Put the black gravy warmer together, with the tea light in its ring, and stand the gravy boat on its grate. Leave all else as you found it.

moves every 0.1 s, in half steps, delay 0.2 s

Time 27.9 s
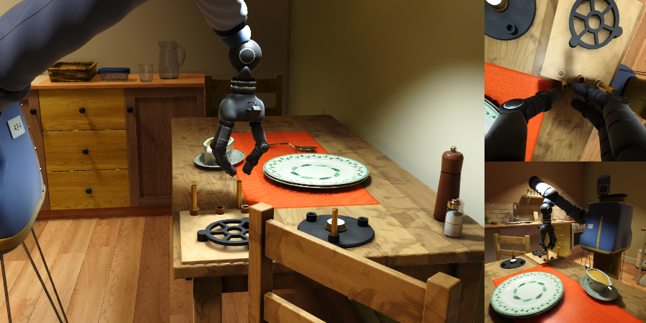C517 R497598565496600492407493464021t500478677i515521678m485522678e478473471

R499532501
R497530500
R496526502e510514507
hold
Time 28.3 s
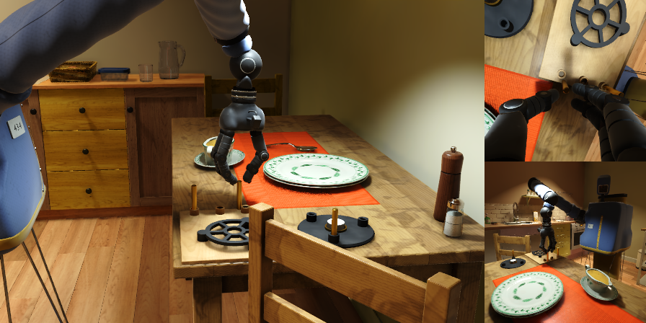C517 R497605565495600492407493464021t500478677i515521678m485522678e481478472

R499502501
hold
Rt500505500i500496500m500496500
R499498501
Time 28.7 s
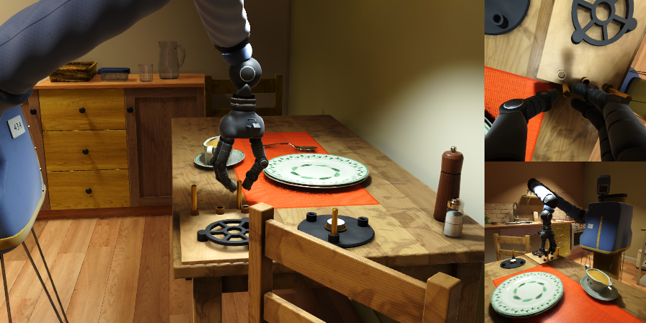C517 R497608564496600492407493464021t500478677i515521678m485522678e482478472

Rt500505500i500495500m500496500
Rt500505500i500495500m500496500
Rt500505500i500495500m500496500
Rt500505500i500495500m500496500
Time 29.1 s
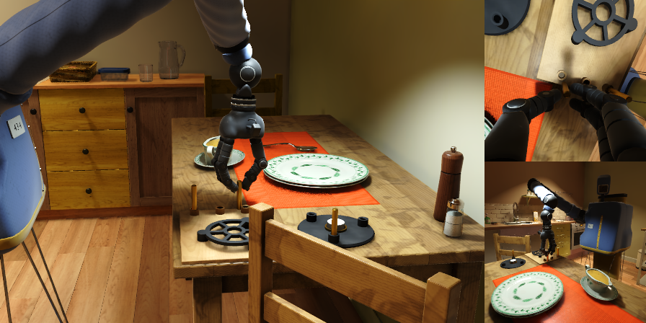C517 R497608564496600492407493464013t500482677i515517678m485518678e482478472

Rt500501500i500499500m500496500
Rt500499500i500500499m500496501
Ri500500499m500496500
Rm500495500
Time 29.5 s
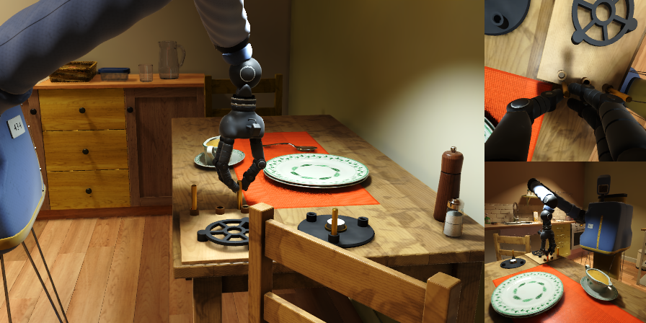C517 R497608564496600492407493464005t500486677i515514679m485513678e482478472

Rt500503499i500499500m500499499
Rt500506498i500496499m500498499
Rt500508497i500494498m500497498
Rt500507497i500493497m500496498
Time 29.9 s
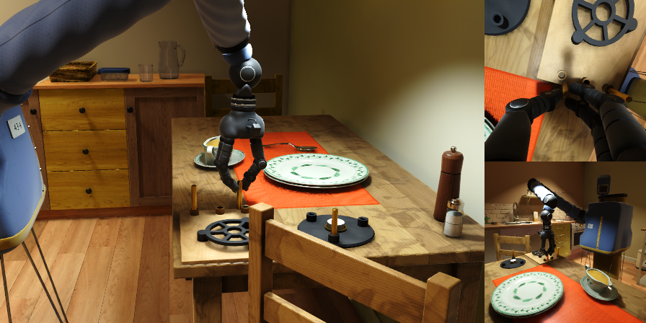C517 R497608564496600492407493464004t500486677i515515678m485509678e482478472

Ri500492497
hold
hold
R499478501
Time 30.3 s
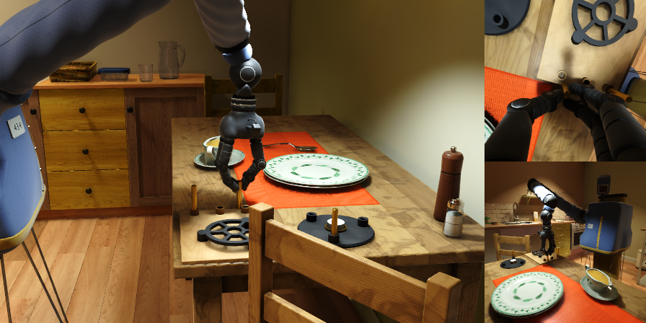C517 R497608564496600492407493464000t500488676i515514678m485506676e482478472

R499460501
R501442501
R508438497
R533450490
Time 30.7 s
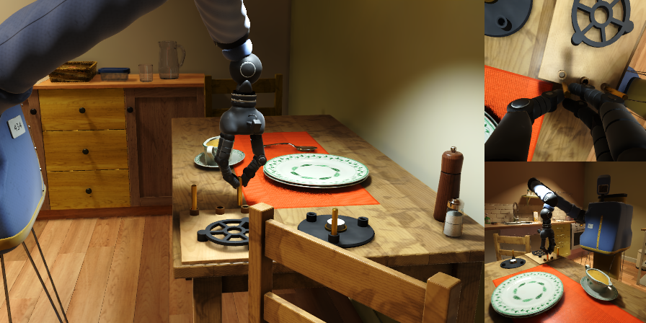C517 R497603564496600492407493464000t500488676i515514678m485506676e479475471

R557474481497500500500e494492500
R585490474e500502506
R597494469e505506507
R603496466e509510508
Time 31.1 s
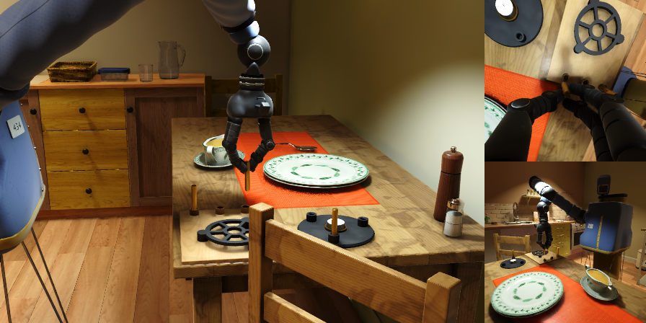C517 R506595561495599491407492464000t500488676i515514678m485506676e477472470

R604496465e512512514
R604496465499500499500e512514519
R606496466e514516526
R604496467499500499500e516516533
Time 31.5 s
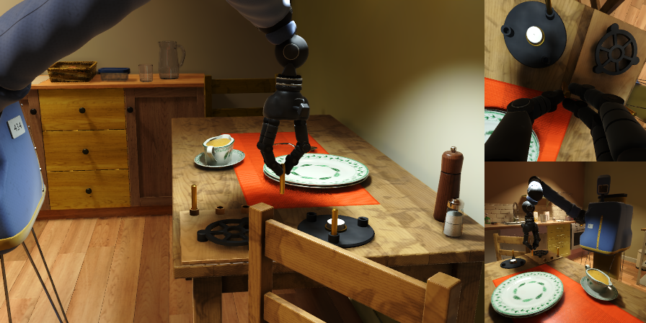C517 R528595554494599491407491464000t500488676i515514678m485506676e479474472

R606496466
R604496467
R599498468
R584510473
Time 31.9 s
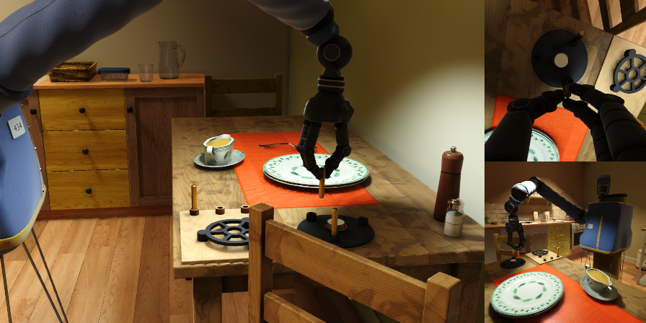C517 R548594548494599490407490464000t500488676i515514678m485506676e481476477

R564522480497500497500
R538532488
R514532496
R500518500
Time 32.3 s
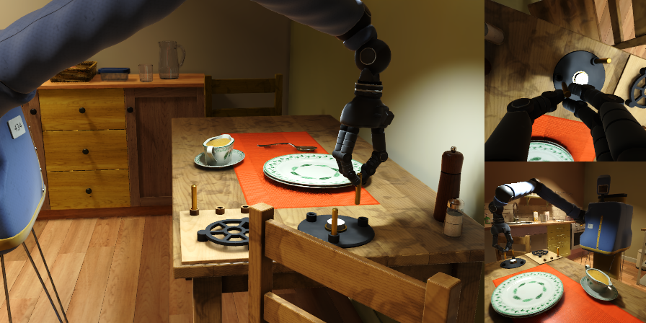C517 R566597542494599490407490464000t500488676i515514678m485506676e485482485

hold
R497498503
hold
hold
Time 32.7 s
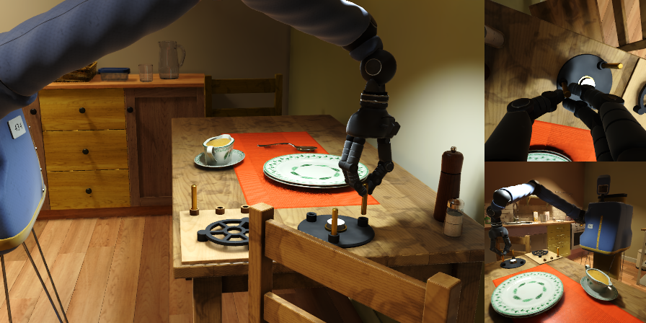C517 R568601541494599489407491464000t500488676i515514678m485506676e487485486

hold
hold
R497500503
R499504501
R497506500
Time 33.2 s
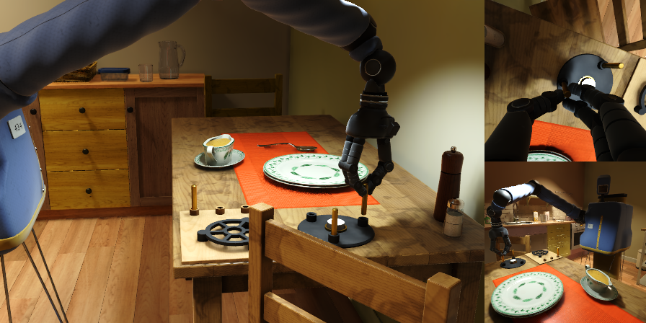C517 R569602542495599489407491464000t500488676i515514678m485506676e487485486

R497506500
R496506502
R497508503
R499508501
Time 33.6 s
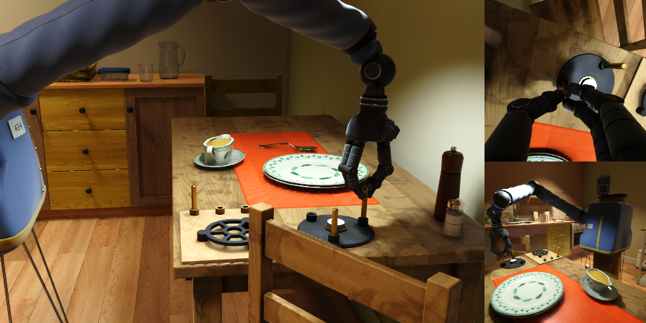C517 R568604541494599489407491464000t500488676i515514678m485506676e488486485

R499508501
R497506500t500504499i500491497
R497506500
R499508501e505508510
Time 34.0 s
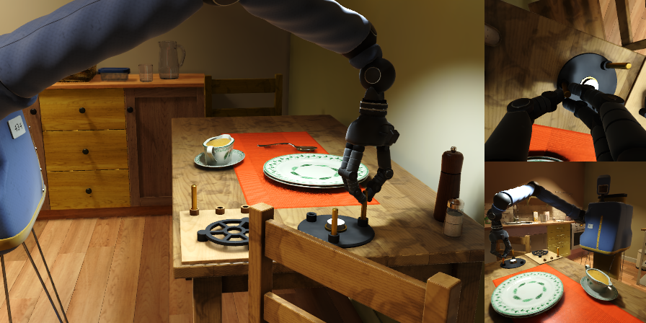C517 R569606542494599489407491464000t500488676i515514678m485506676e488487485

R497508503
R496508502
R497506500t500506498m500499500
R499496501
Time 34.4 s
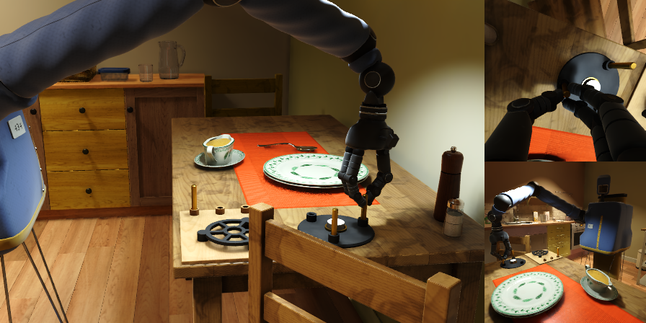C517 R568608542495599489407491464000t500488676i515514678m485506676e488488486

hold
hold
hold
hold
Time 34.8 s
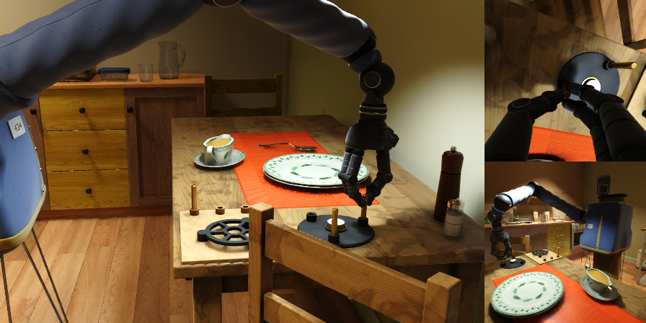C517 R569608542494599489407491464000t500488677i515514678m485505676e488488486

hold
R497498500t500504498i500494497
Rt500501499i500498499
Rt500499500i500501500m500501500
Rt500497500i500502500m500503500
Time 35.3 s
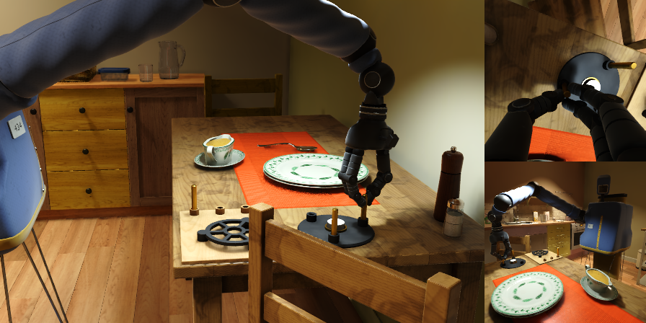C517 R569608542494599489407491464000t500488676i515514678m485505676e488488486

Rt500496500i500503500m500504500
Rt500495500i500504500m500506500
Rt500495500i500505500m500509501
Ri500502500m500509502
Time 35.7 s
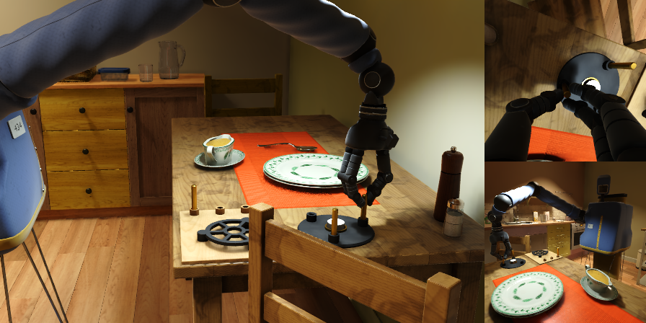C517 R568608542494599489407491464005t500485676i515517678m485508676e488488486

Ri500499500
hold
R497492500t500497500i500502500m500505501
R497476500
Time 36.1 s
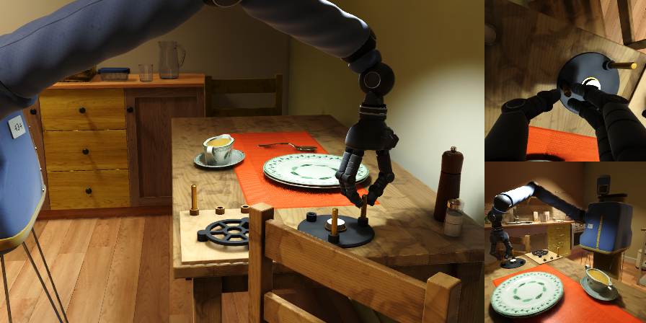C517 R568608542494599489407491464015t500481676i515519678m485516677e488488486

R497454500
R496434502i500501500
R489428503500498500500
R469444507
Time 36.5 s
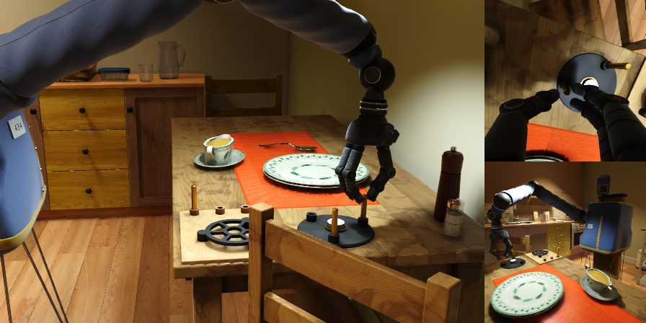C517 R568602541495599489407491464020t500478676i515521678m485520678e486484486

R442466510500498500500
R413484513
R395490516500498500500e479476449
R385494520501496501500e479478452
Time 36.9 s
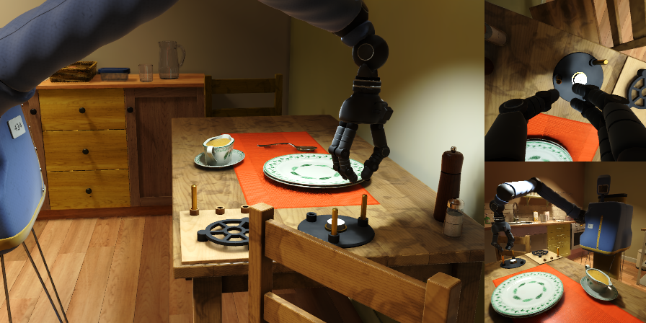C517 R562593542495599489407491463021t500478676i515521678m485521678e483478482

R383494519e480482453
R383496519500498503500
R383496519500496503500
R382496521
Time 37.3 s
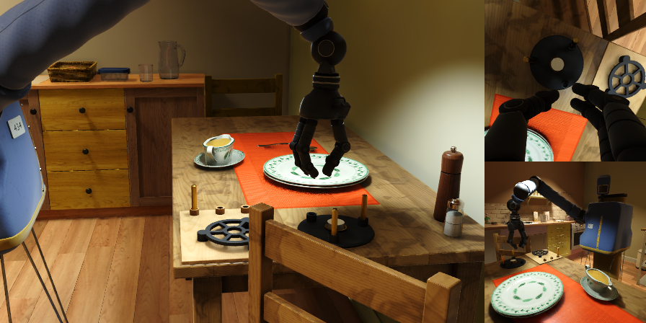C517 R537592546496599490408492461021t500478676i515521678m485521678e477472469

R382494521501498501500e484492470
R382494521501498501500e485490475
R382494521501496501500e487492478
R382496521e491494484
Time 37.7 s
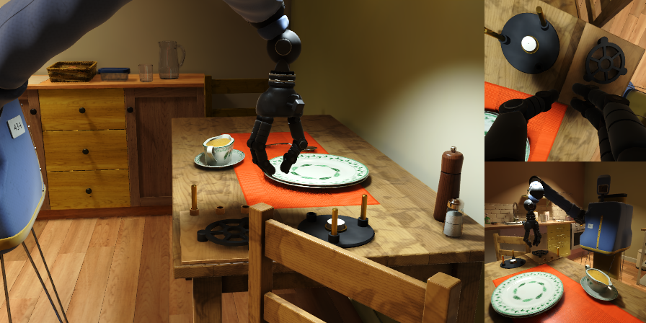C517 R516591549497599490409493459021t500478676i515521678m485521678e474470463

R383496519500498503500e492494488
R383496519500498503500e493494493
R388498520502496504500e497496497
R403510518e503504503
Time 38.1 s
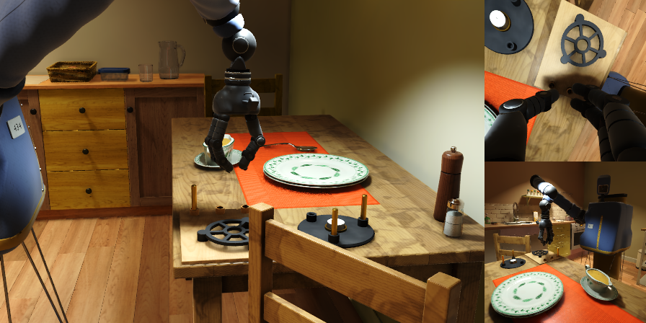C517 R492591552498599490410494457021t500478676i515521678m485521678e471467460

R427522512500498503500
R458534508
R481534507
R493520502
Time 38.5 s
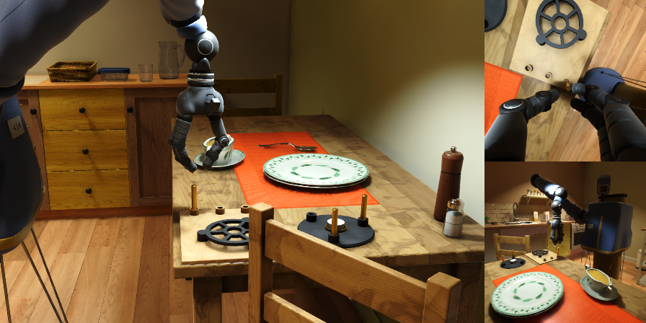C517 R471594555497600491411493455021t500478676i515521678m485521678e471467462

hold
hold
R497498503
hold
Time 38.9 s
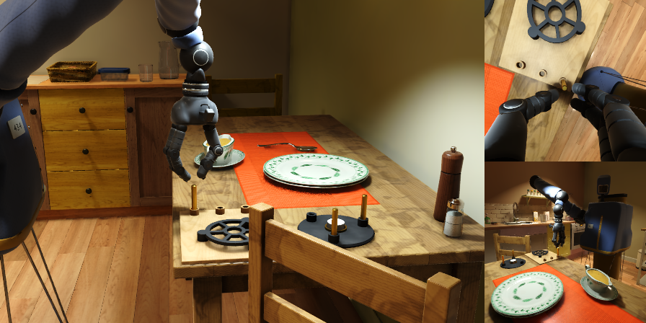C517 R470598555496600491411493455021t500478676i515521678m485521678e473469462

hold
hold
R497498503
hold
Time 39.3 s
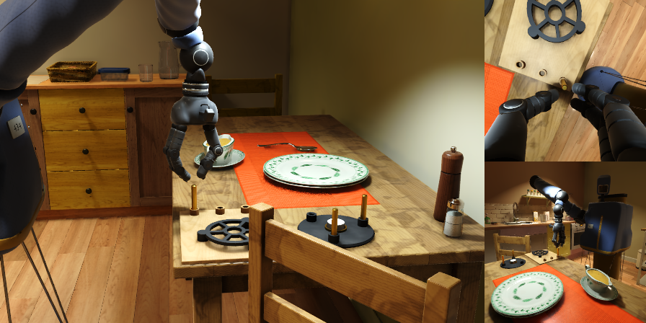C517 R470598556496600491411492455021t500478676i515521678m485521678e473469462

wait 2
R499510501
R499524501
R499532501
R499532501e514518505
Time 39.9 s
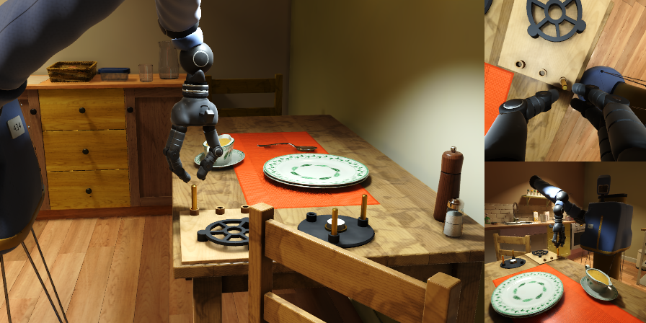C517 R470600556496600491411492455021t500478676i515521678m485521678e474469463

R499530501
R497526500
R497514500
hold
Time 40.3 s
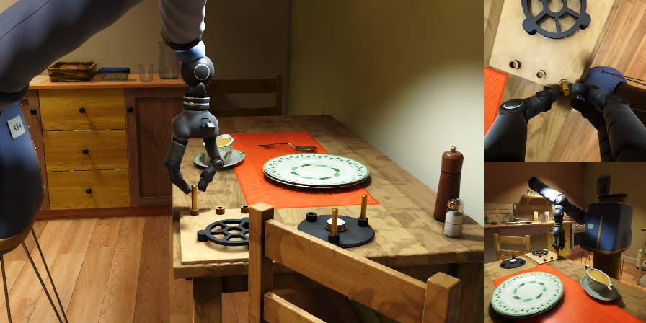C517 R470607556496599491411492455021t500478676i515521678m485521678e477474465

hold
Rt500504500i500496500m500496500
Rt500505500i500495500m500495500
Ri500495500m500495500
Rt500505500i500495500m500495500
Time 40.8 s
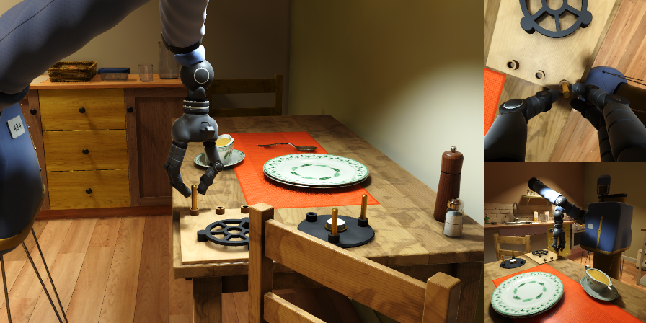C517 R470608556496600491411492455019t500478676i515521678m485520678e478474465

Rt500505500i500495500m500495500
Ri500495500m500495500
Rt500505500i500495500m500495500
Rt500499500i500500499m500495500
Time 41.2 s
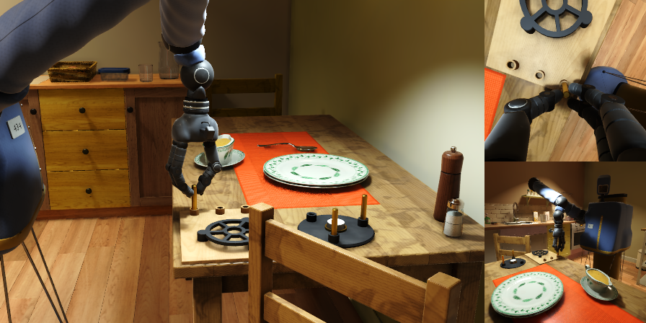C517 R470608556496600491411492455006t500485677i515514678m485513678e478474465

Rt500501500i500498499m500499500
Rt500504498i500495498m500499499
Rt500508497i500493498m500497498
Rt500508497i500492498m500496498
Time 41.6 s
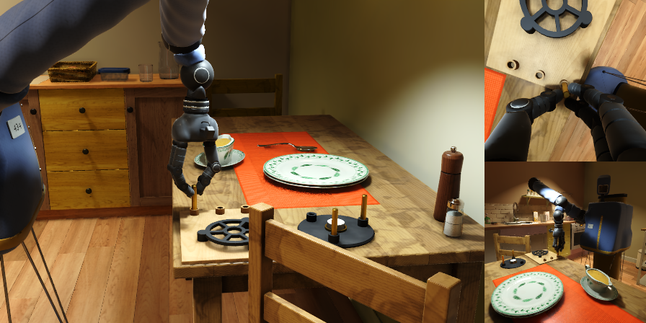C517 R470608556496600491411492455003t500486677i515514678m485509678e478474465

Ri500492497
Rt500507497i500491497
hold
hold
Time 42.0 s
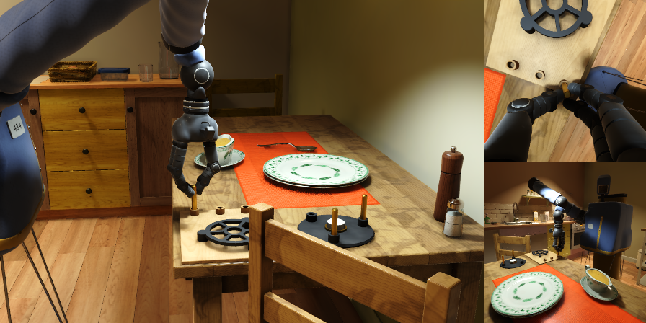C517 R470608556496600491411492455000t500488676i515514679m485506676e478474465

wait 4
R499480501
R499460501
R501442501
R507436501e472466486
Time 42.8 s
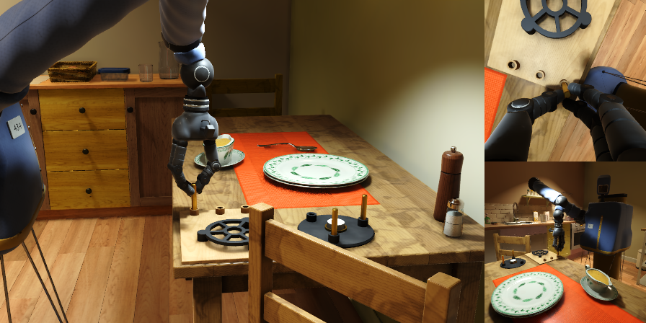C517 R470606556496600491411492455000t500488676i515514679m485505676e477474464

R528452498499500499500e480474493
R554472494e491490495
R579490490497500500500e503506497
R596494489e506508503
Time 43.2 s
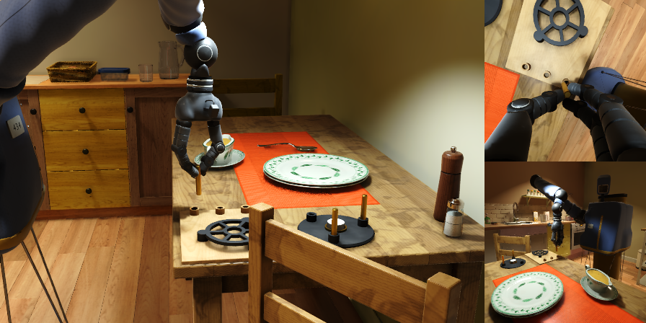C517 R476595555497599490411493455000t500488676i515514679m485505676e472467462

R603496490e509510508
R604494489497500497500e511508515
R606496487e512510519
R604496489497500497500e513510525
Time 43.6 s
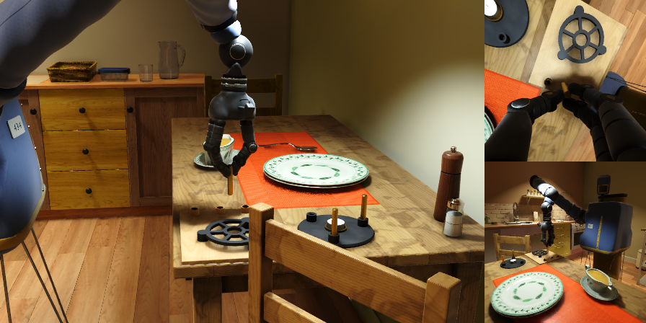C517 R495594553496599489411491455000t500488676i515514679m485505676e473468462

R604496489497500497500e514510529
R604496489e514510532
R604494489497500495500
R599498489t500506498i500490496m500499500
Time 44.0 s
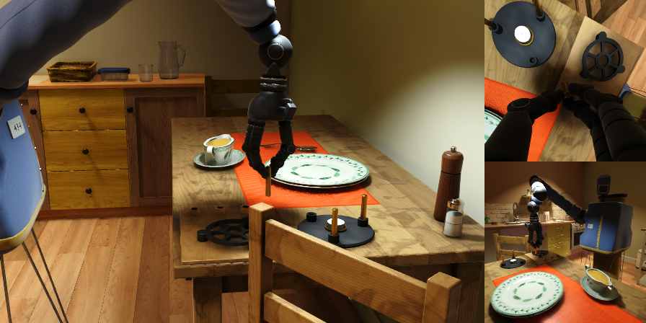C517 R517594550496599488411490456000t500488676i515514679m485505676e475470467

R583510491
R561526495497500497500
R534532498
R513530501
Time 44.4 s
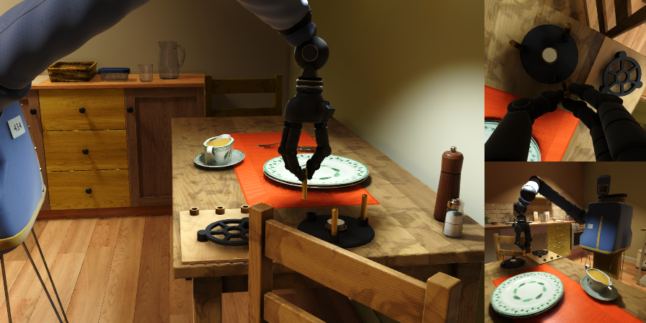C517 R538597548496599486411491456000t500488676i515514679m485505676e480474475

R499516501
R497504503
hold
hold
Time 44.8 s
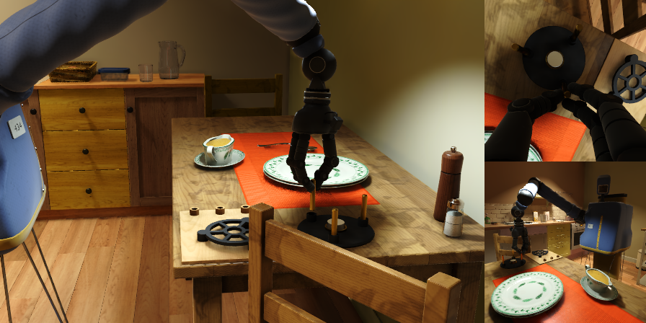C517 R540601548497599485411491456000t500488676i515514679m485505676e481477476

hold
R497500500501500501500
R497504500504500501500
R497506500504500501500
R497506500503500503500
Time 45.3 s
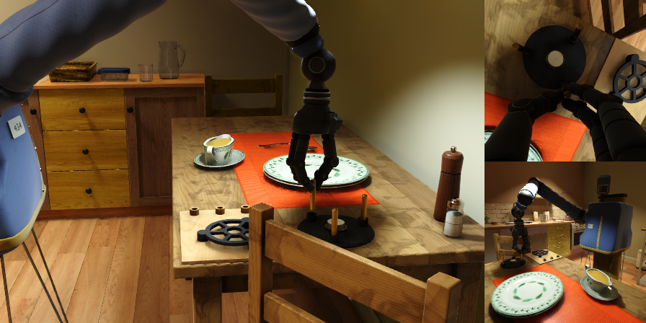C517 R540602548497599486411491456000t500488676i515514679m485505676e482477475

R499506501
R499508501
R499508501
R497508500
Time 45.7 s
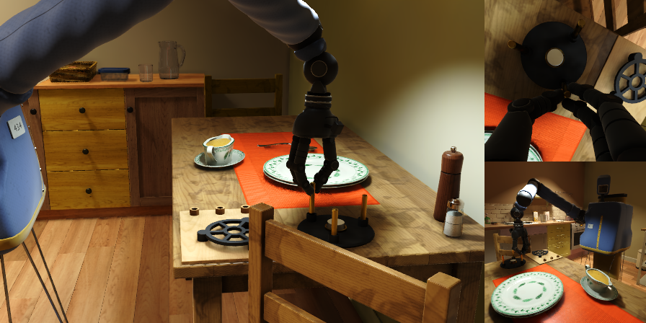C517 R540603548496599488411491456000t500488676i515514679m485505676e482479474

R499506501
R499506501
R497508503e504506504
R496508502e503506503
